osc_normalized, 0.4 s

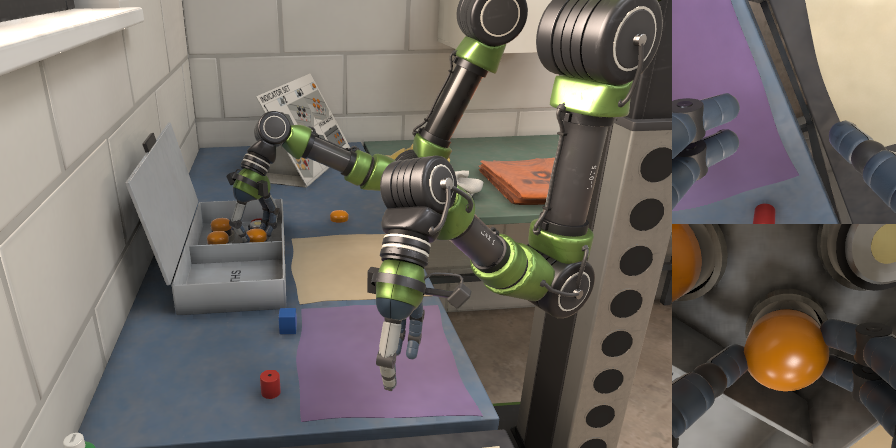R 596 -175 53, 0 0 -100, -71 -70 1, 39, tips 0 -28 145, 12 28 146, -12 28 146. L 376 398 119, 0 0 -100, 43 90 0, 52, tips 0 35 146, 12 -34 146, -12 -34 146. Base. Camera 502 1003 594, -7 -91 -41, -100 8 -1

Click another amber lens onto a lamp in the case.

[0.001, 0.000, -0.028, 0.000, 0.000, 0.000, 0.62, 0.000, 0.051, -0.034, 0.000, -0.027, -0.016, 0.000, -0.035, -0.018, 0.000, 0.000, 0.000, 0.000, 0.000, 0.000, 0.17, 0.000, 0.000, 0.000, 0.000, 0.000, 0.000, 0.000, 0.000, 0.000, 0.000, 0.000, 0.000]
